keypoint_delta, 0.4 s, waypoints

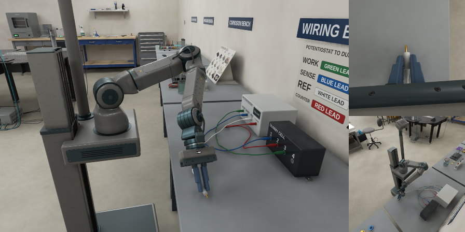R 86 491 576, 16 76 -63, -97 0 -25, 11. Base. Camera 1375, 0 40 92, 100 1 0

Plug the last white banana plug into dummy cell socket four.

R499464500490500497510500503 B500500500
